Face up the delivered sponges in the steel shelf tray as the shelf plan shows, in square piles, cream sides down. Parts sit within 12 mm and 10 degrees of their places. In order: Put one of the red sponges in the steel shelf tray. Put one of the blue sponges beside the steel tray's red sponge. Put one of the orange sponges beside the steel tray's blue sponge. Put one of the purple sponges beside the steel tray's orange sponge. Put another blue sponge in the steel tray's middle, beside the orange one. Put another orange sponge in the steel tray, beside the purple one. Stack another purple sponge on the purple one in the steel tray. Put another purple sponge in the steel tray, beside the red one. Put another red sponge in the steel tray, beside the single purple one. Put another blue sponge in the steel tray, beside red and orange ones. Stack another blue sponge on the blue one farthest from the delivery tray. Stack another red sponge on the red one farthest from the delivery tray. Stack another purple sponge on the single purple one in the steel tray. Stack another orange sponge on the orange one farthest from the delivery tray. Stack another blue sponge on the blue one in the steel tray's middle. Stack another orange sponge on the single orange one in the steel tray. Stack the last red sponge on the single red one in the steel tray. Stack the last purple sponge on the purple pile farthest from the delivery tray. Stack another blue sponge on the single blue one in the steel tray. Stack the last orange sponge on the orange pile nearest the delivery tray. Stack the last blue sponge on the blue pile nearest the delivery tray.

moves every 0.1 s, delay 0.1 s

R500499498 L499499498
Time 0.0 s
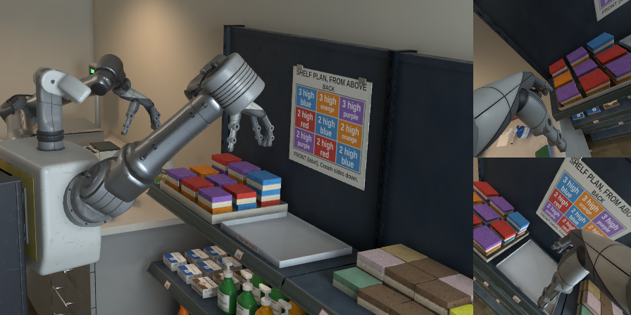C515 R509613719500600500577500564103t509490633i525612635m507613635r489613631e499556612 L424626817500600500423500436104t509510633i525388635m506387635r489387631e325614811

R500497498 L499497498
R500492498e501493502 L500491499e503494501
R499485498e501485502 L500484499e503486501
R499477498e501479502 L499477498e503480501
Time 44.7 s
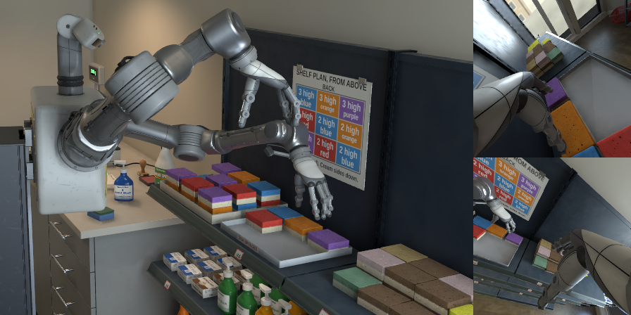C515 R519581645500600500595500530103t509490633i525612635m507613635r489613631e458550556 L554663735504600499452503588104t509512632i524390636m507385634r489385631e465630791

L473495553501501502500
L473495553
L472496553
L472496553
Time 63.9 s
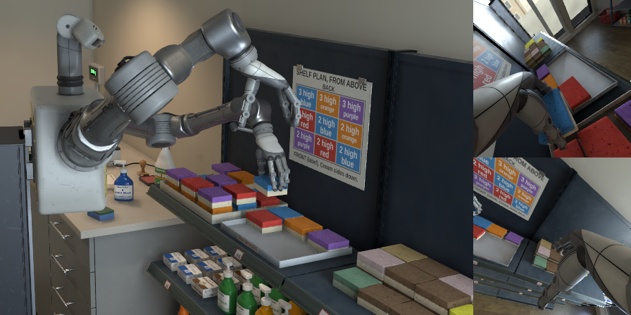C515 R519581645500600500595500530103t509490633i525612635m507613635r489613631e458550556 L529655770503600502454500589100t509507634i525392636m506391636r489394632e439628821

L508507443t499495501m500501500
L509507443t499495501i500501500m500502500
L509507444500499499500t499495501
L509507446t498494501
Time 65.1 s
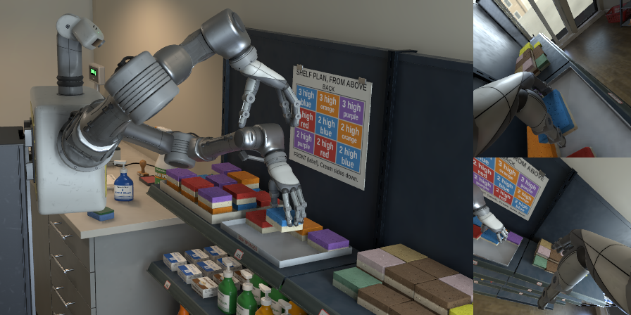C515 R519581644500600500595500530103t509490633i525612635m507613635r489613631e458550556 L536665722503600502452500588095t509505634i525395637m506393636r489394632e458638796

L499499500t498495501
Lt497495501
L499500501499499501500t497495501
L499502502497498502500t497495501
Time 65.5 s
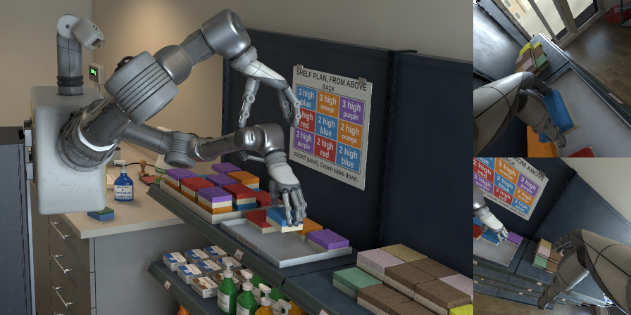C515 R519581644500600500595500530103t509490633i525612635m507613635r489613631e458550556 L536665722504600502452500588095t509505635i525395637m506393636r489394632e458638796

L499509502496498502500t497495501
L499518501t497495501
L499523501t497496501
L500521501t497496501
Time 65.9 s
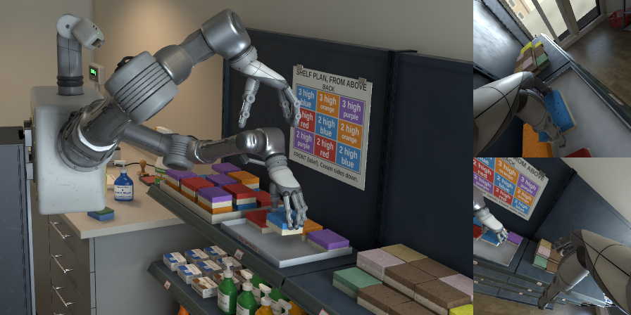C515 R519581644500600500595500530103t509490633i525612635m507613635r489613631e458550556 L537667722501600498450502587094t510505635i525395637m506393636r489394632e457640796

L500516501t498498500i500499500
L500509501t500501500
L499504502m500499500r500499500
Lt500502500i500498500
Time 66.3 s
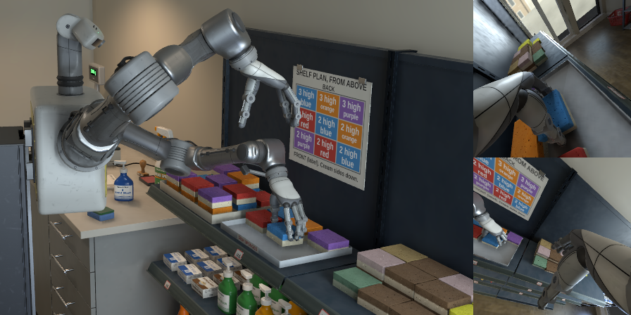C515 R519581644500600500595500530103t509490633i525612635m507613635r489613631e458550556 L537676722501600498450502587094t510504635i525395637m506393636r489394632e455643795

L499500501t500502499m500498500r500498500
L499499500i500498499m500498500r500498500
L500498499503500501500t500502499i500497499m500498500r500498500
L501495498507500504500i500496498
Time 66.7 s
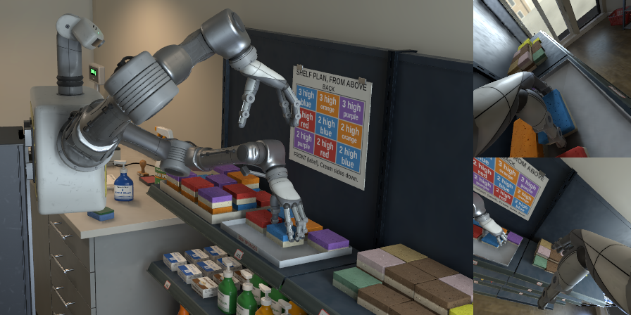C515 R519581644500600500595500530103t509490633i525612635m507613635r489613631e458550556 L537676722501600498450502587099t509508634i525394637m506391636r489392632e455644795

L503493498511500507500t500501499i500496498
L506493499512500508500i500496498
L504494503510500506500t500499500i500495497
L498496509i500495497
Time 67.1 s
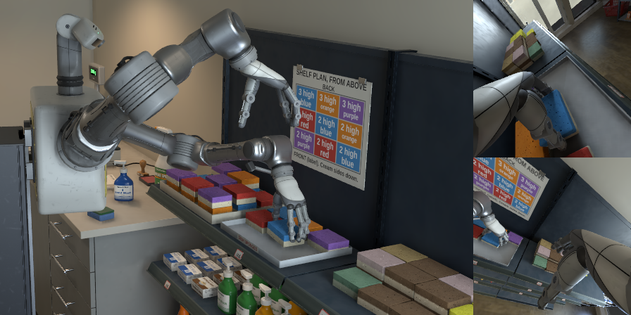C515 R519581644500600500595500530103t509490633i525612635m507613635r489613631e458550556 L539675722493599511451487586100t509509633i525394637m507390636r489391632e462637790

L493498513i501494497
L491499513i501493496
L493499511t500499501i501491495
L495499506i500498499m500498500r500498500
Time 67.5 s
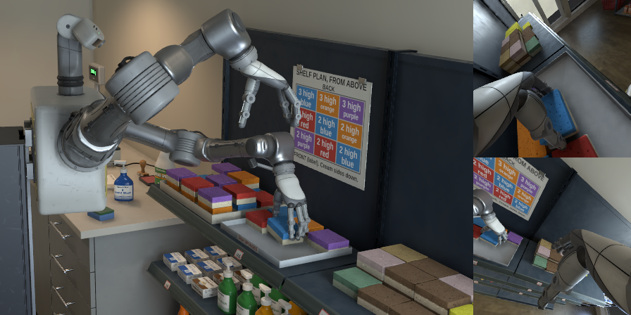C515 R519581644500600500595500530103t509490633i525612635m507613635r489613631e458550556 L538674726491598515451482585102t509508633i525390636m507390636r489391632e462635792

L498495502t500501500m500495499r500495499
L499489499t500502499r500495499
L499479500t500503499i500500501r500496499
L498469503t500503499i500498500m500499499
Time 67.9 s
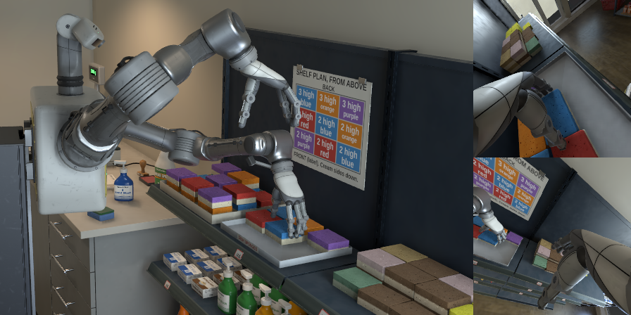C515 R519581644500600500595500530103t509490633i525612635m507613635r489613631e458550556 L537672727491598515451482585104t509508633i525388635m507386635r489387631e462634793

L495465513
L490470527499500499500
L486480541498500499500t500501500
L483490551497500499500
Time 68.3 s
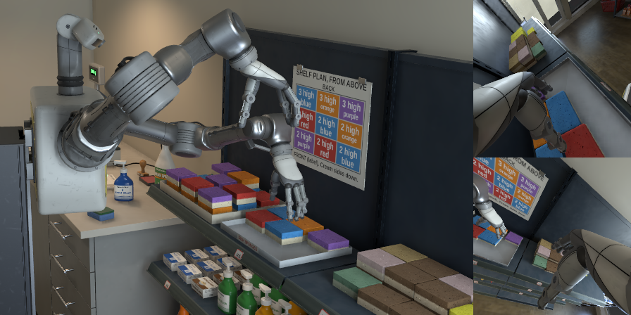C515 R519581644500600500595500530103t509490633i525612635m507613635r489613631e458550556 L536661730491598515451483585104t509511632i525387635m507386634r489385631e462628798

L481497556497500499500
L481499557497500499500
L481500556497500499500
L481500556497500499500
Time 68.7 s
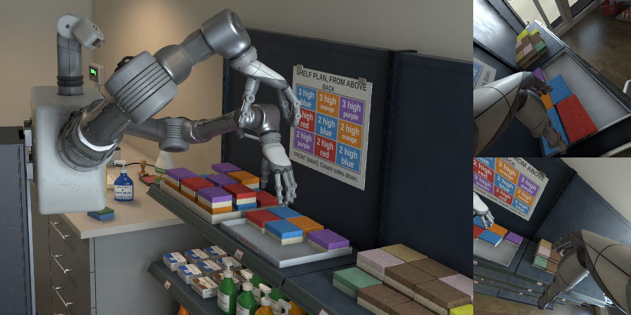C515 R519581645500600500595500530103t509490633i525612635m507613635r489613631e458550556 L529657754494599511451488586104t508512632i525387635m507385634r489385631e449628813

L481500556498500499500
L482499556498500499500
L482499557497500499500
L481499557497500499500
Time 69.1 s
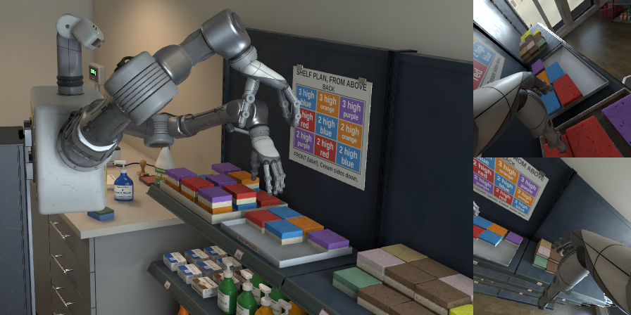C515 R519581644500600500595500530103t509490633i525612635m507613635r489613631e458550556 L523657776496600507451492587104t508512632i525387635m507385634r489385631e435628824

L481499556498500499500
L481499555498500499500
L482499555497500499500e477490512
L482499555497500499500
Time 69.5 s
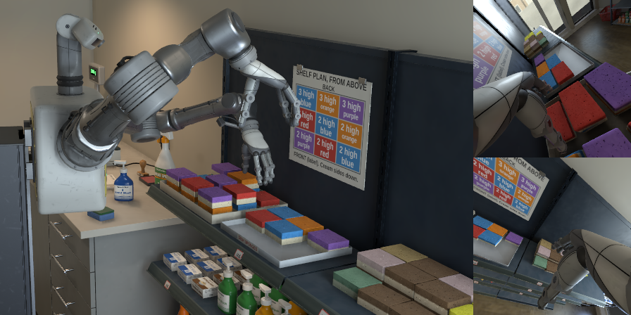C515 R519581645500600500595500530103t509490633i525612635m507613635r489613631e458550556 L516657800499600503451497587104t508512632i525387635m507385634r489385631e422625831

L483499551498500499500
L484500545498500499500
L488500535499500499500
L492500523
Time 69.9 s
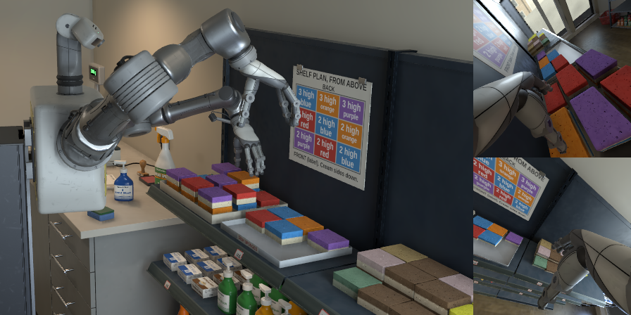C515 R518581645500600500595500530103t509490633i525612635m507613635r489613631e458550556 L510657821501600498451502587104t508512632i525387635m507385634r489385631e415622835

L495499511
L497499503
L499499500500500500500
hold
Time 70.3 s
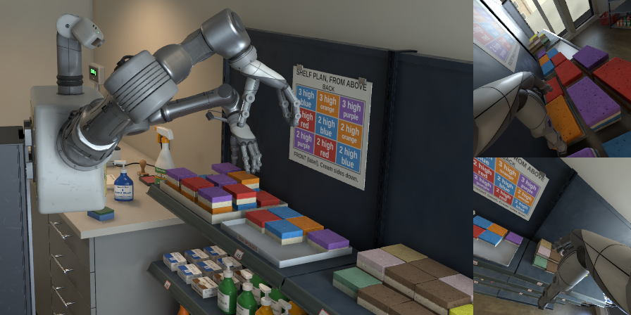C515 R519581645500600500595500530103t509490633i525612635m507613635r489613631e458550556 L508658827501600498451502587104t508512632i525387635m507385634r489385631e413621836

hold
L499508499
L498517499t500498501i500501500m500501501r500502501
L498522499t500496501m500501500
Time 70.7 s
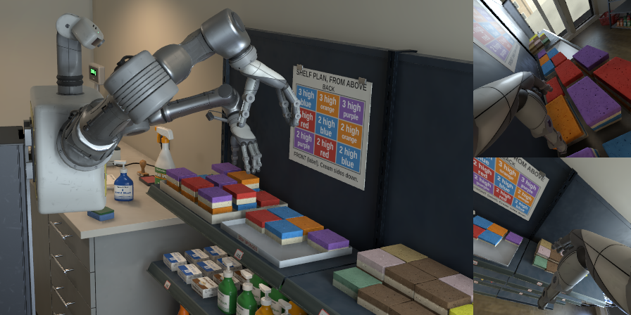C515 R519581645500600500595500530103t509490633i525612635m507613635r489613631e458550556 L508659827501600498451503587104t508512632i525387635m507385634r489385631e413622836

L499520500t500493502i500503501m500502500r500507501
L499515499t500497501i500499500m500503501r500503500
L499508499t500501500i500496499m500504501r500504500
L499504499t500501500
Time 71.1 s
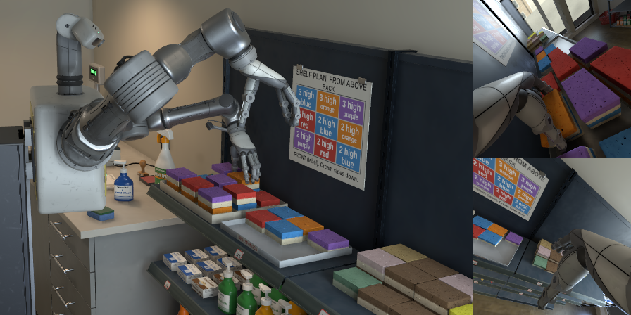C515 R518581645500600500595500530103t509490633i525612635m507613635r489613631e458550556 L508667828501600497451503587104t509509633i525390636m507387635r489390632e413625835

L499502500t500498501i499500500m500501500r500503500
L499501500t500493502i500503501
Lt500491502i500504501m500501500r500501500
L498494499t500492502i500504501
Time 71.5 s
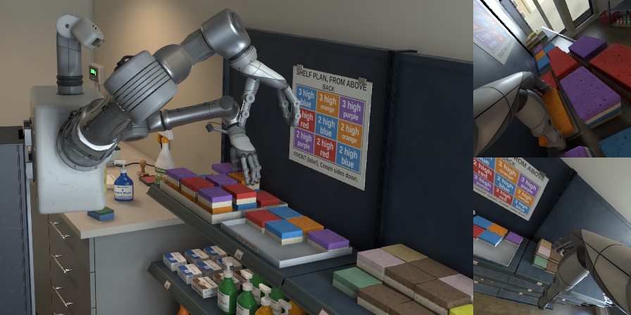C515 R519581645500600500595500530103t509490633i525612635m507613635r489613631e458550556 L508668827501600498451503587104t509510633i525388635m507390635r489392631e413626834

L499485499t500492502i500505501m500502500r500502500
L500472497t500493501i500506501m500503500
L501464491t499494501
L506468478t499494501i500504501r500503501
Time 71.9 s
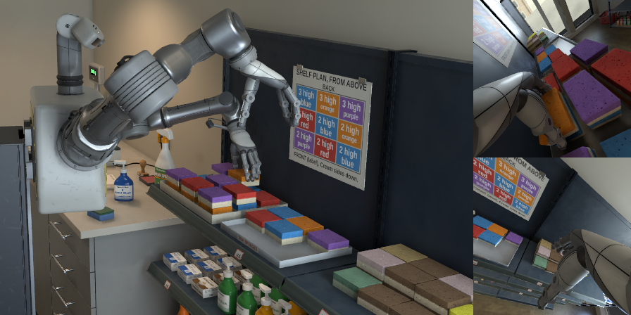C515 R519581645500600500595500530103t509490633i525612635m507613635r489613631e458550556 L508663827501600498451503587099t509507634i525391635m507391635r489392631e413624835

L511477464t499495501r500503501
L515489454t499494501i500503501m500502500e515501495
L516497448t499494501i500504501r500501500
L517501446t499494501
